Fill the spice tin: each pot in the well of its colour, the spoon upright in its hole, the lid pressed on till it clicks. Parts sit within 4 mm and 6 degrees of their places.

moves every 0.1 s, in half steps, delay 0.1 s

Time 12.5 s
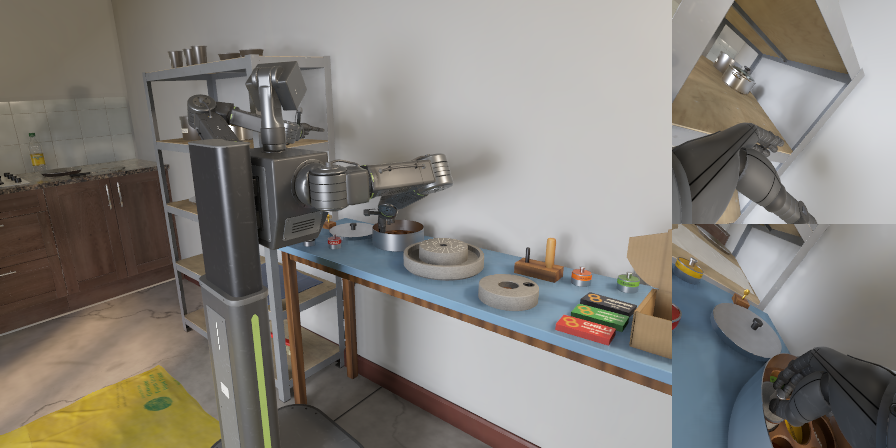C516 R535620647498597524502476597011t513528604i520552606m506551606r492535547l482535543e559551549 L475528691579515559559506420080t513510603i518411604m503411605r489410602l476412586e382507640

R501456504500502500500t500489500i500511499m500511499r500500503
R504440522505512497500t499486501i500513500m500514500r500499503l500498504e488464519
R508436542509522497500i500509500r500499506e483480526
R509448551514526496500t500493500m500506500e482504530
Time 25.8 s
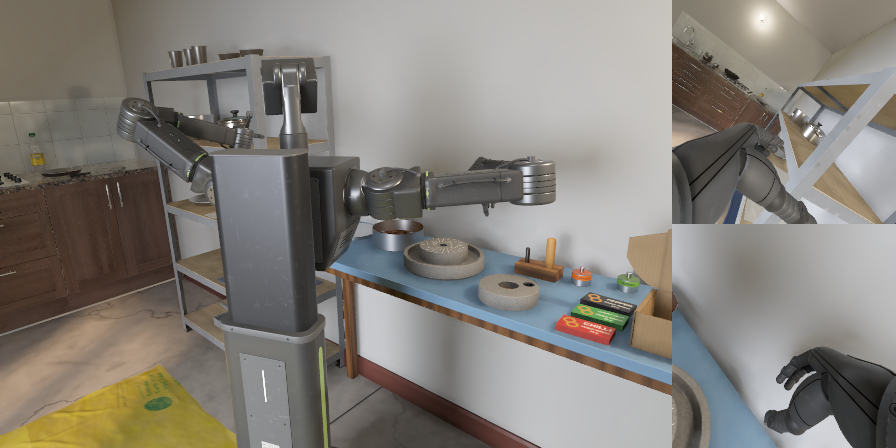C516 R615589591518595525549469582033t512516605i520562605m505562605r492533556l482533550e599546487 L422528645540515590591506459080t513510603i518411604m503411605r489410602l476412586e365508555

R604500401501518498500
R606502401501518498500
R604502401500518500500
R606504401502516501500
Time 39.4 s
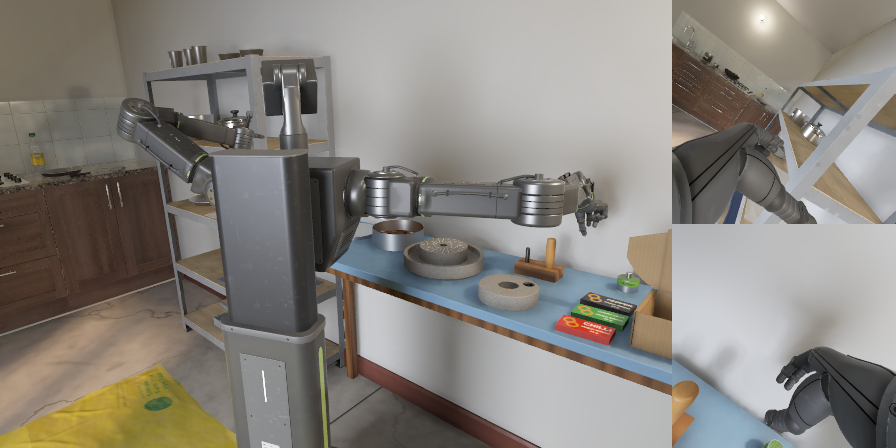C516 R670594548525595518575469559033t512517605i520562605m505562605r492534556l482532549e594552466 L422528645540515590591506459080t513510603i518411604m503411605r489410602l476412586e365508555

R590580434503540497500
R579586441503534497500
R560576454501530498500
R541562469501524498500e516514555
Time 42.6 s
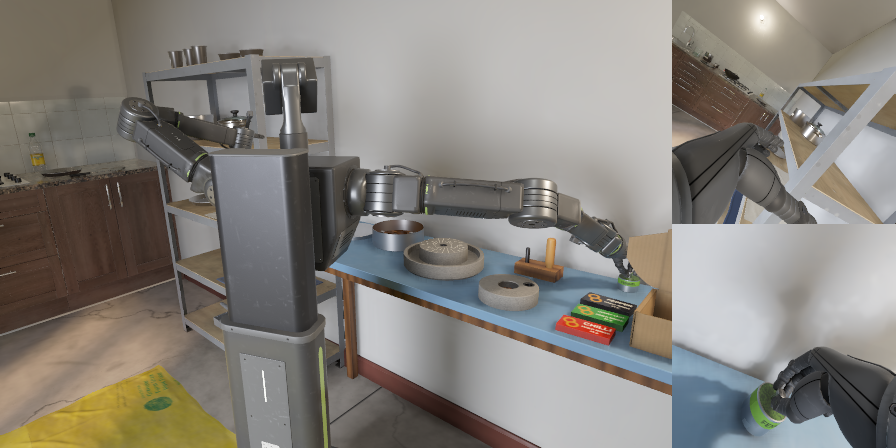C516 R690621534531594511589467532006t513532604i520551605m505551605r492533551l482533546e598556481 L422528645540515590591506459080t513510603i518411604m503411605r489410602l476412586e365508555

R451390522501480498500
R443378528500476500500t500508497r500500498
R437376535500474500500
R431378541500472500500e486494464
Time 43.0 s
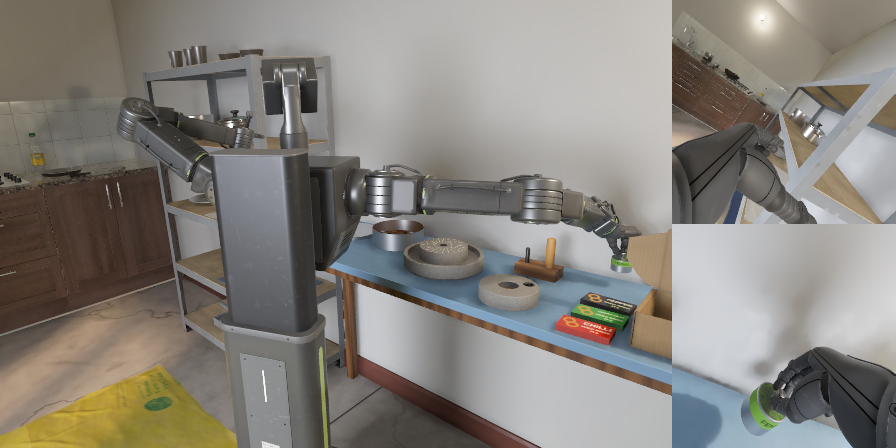C516 R684606538530594514586467539006t513532604i520551605m505551605r492533549l482534544e596553472 L422528645540515590591506459080t513510603i518411604m503411605r489410602l476412586e365508555

R421386546500470500500e490500472
R410400554500468500500t499508497r500501499l500501499e491504481 Le508498507
R397418560499468502500
R386440569499468502500
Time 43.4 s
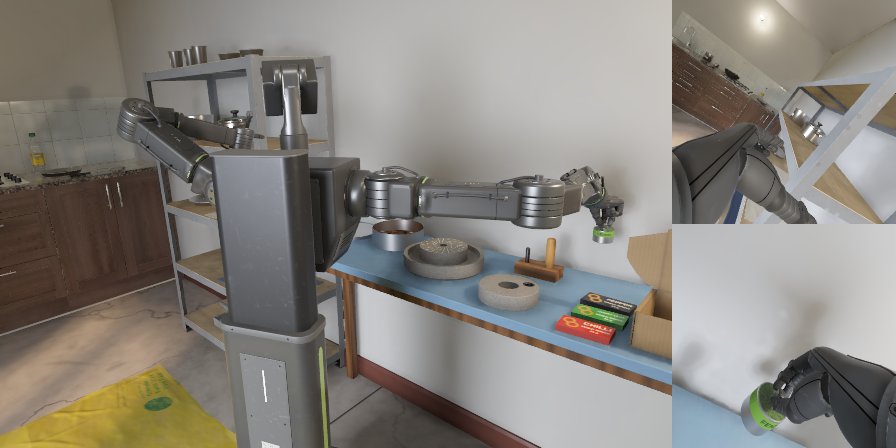C516 R673587545528594518579467552006t513532604i520551605m505551605r492534548l482534544e594552466 L422528645540515590591506459080t513510603i518411604m503411605r489410602l476412586e365508555

R381460574499470502500
R376480576500472500500r499501499
R375492578500472500500
R372498580500472500500
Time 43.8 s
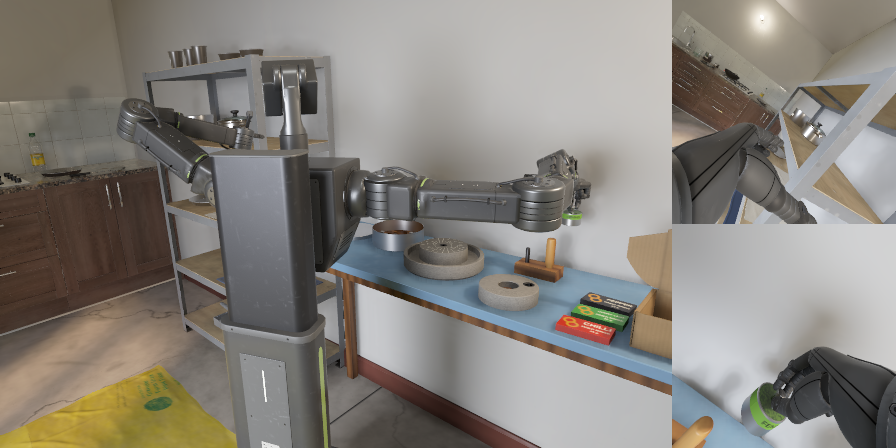C516 R653579558524594522568467565006t512532604i520550605m505551605r492535547l482535543e593552464 L422528645540515590591506459080t513510603i518411604m503411605r489410602l476412586e365508555

R372504580499472502500
R372508580501472503500
R375518578501472503500
R378534575499470502500
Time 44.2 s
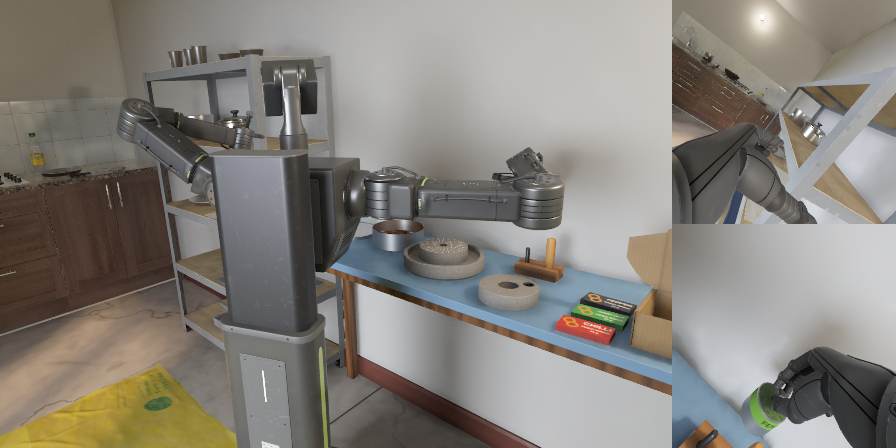C516 R635579569521594525559467574006t512532604i520550605m505551605r491535547l482535543e594551467 L422528645540515590591506459080t513510603i518411604m503411605r489410602l476412586e365508555

R389554568499470502500
R399572561499470502500
R417578550501474503500
R439572535500478500500
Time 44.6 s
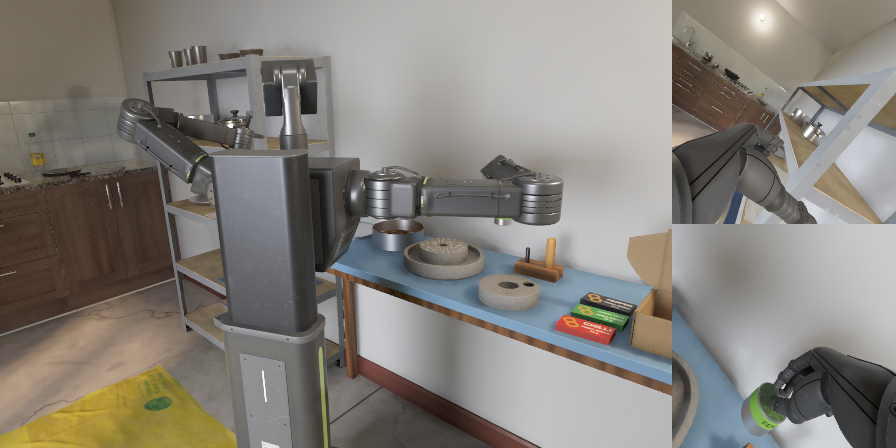C516 R617586580517595528547468582006t512532604i520550605m505551605r491535547l482535543e596552473 L422528645540515590591506459080t513510603i518411604m503411605r489410602l476412586e365508555

R460558521500484500500
R476540511500490500500e505500518
R486524504e504498514
Re503498509
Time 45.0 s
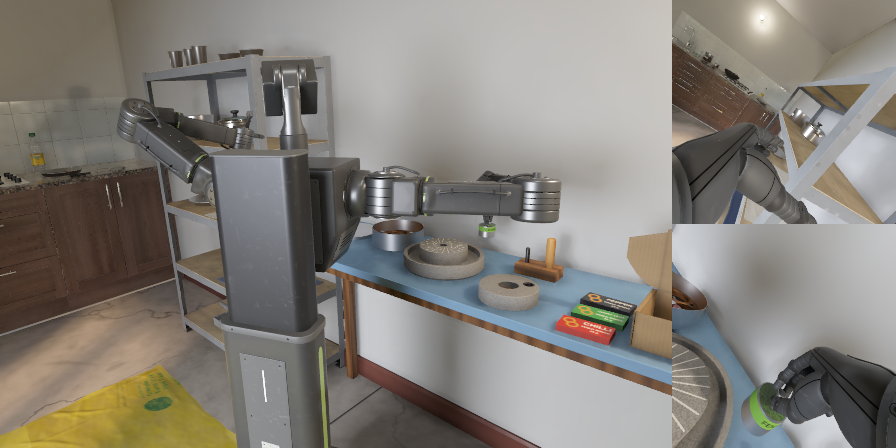C516 R610597585513595529538468587006t512532604i520550605m505551605r491535547l482535543e598553477 L422528645540515590591506459080t513510603i518411604m503411605r489410602l476412586e365508555

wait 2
R496500499
hold
B500501500
B503506503
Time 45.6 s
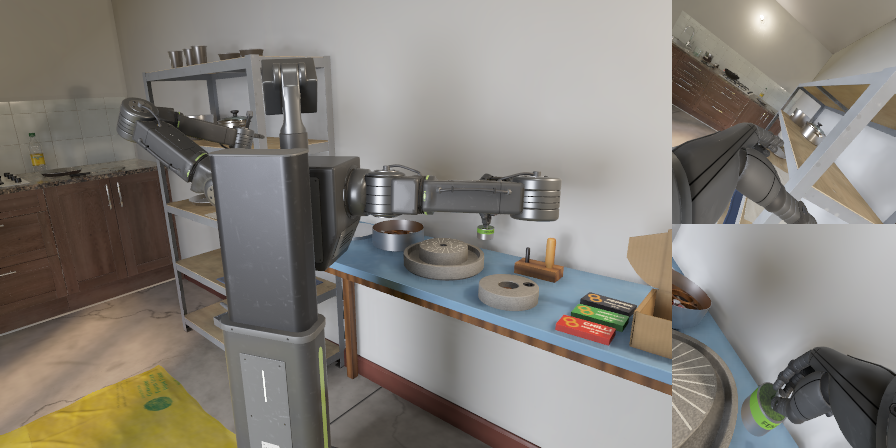C516 R609598586513595529537468587006t512532604i520550605m505551605r491535547l482535543e598552477 L422528645540515590591506459080t513510603i518411604m503411605r489410602l476412586e365508555

B508515508
B515527514
B520538519
B525547523
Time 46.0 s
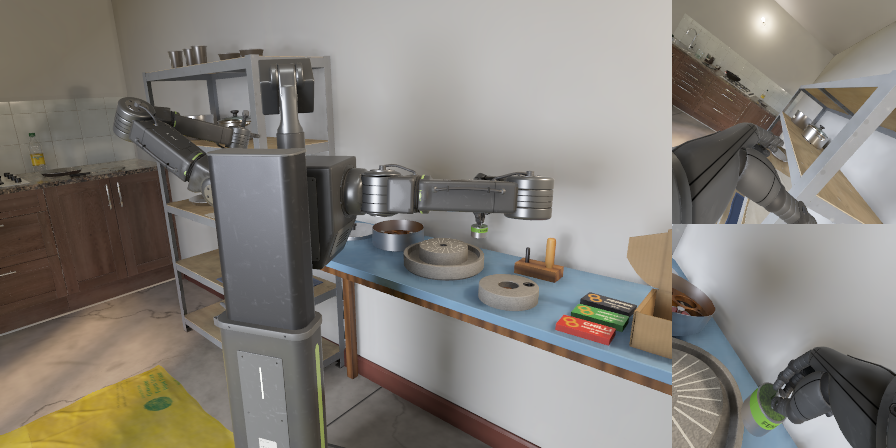C516 R604598593512595530536468588006t512532604i520550605m505551605r491535547l482535543e594552485 L416528648538515591592507461080t513510603i518411604m503411605r489410602l476412586e360508558

B528553527
B530558530
B530560531
B530560530
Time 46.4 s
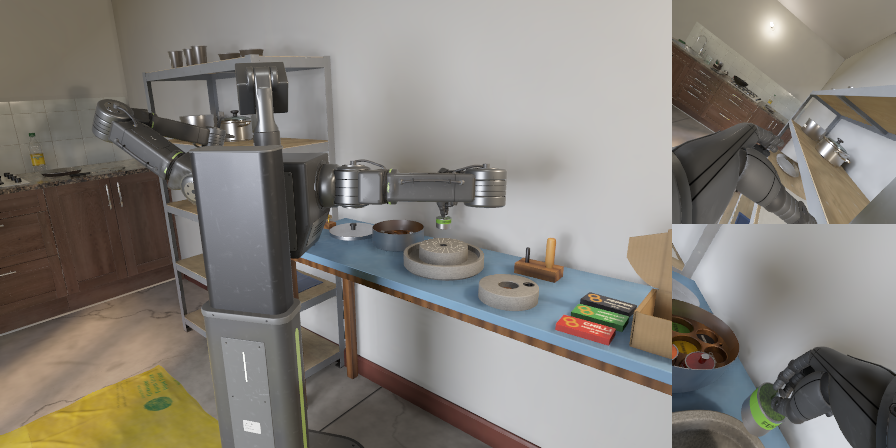C516 R576598625510595531528468590006t512532604i520550605m505551605r491535547l482535543e574552520 L384528664530515594595506469080t513510603i518411604m503411605r489410602l476412586e334508570

B529557529
B527553527
B524545523
B519536518
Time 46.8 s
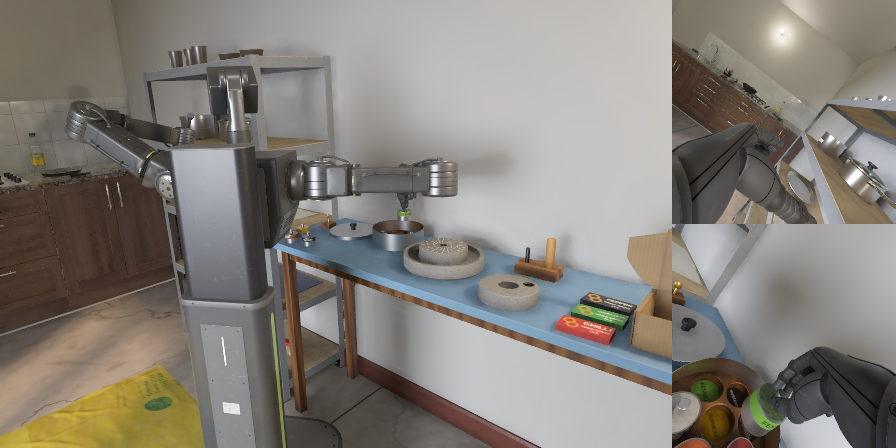C516 R551598649508595531521468592006t512532604i520550605m505551605r491535547l482535543e560552541 L357528674523515596597506475080t513510603i518411604m503411605r489410602l476412586e317508576

B514525513
B507514507
hold
hold
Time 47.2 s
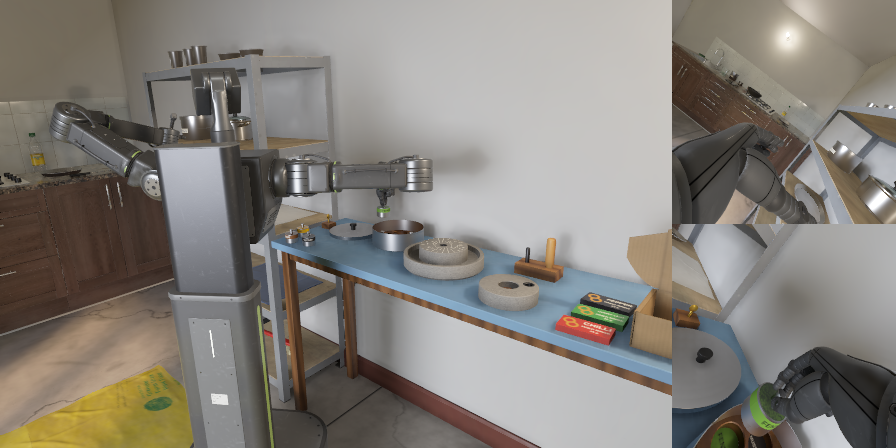C516 R536598663506595531518468593006t512532604i520550605m505551605r491535547l482535543e549552554 L341528680520515597598506479080t513510603i518411604m503411605r489410602l476412586e305508580

hold
hold
hold
hold
